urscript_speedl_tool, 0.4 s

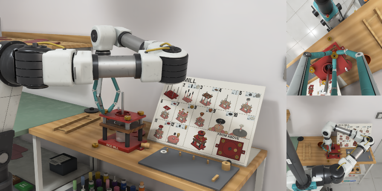R -147 330 1163, 2 100 0, 20 0 98, 19, tips 0 -14 198, 13 7 198, -15 10 198. Base. Camera 471, 1 22 97, 100 -2 0

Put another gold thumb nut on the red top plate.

speedl(in_tool([0.002, 0.004, 0.000, -0.04, -0.03, 2.11]), a=5)
rq_move(249)
set_thumb([0.000, 0.000, 0.000])
set_index([0.000, 0.002, 0.002])
set_middle([0.000, 0.000, 0.000])
set_base([0.000, 0.000, 0.000])
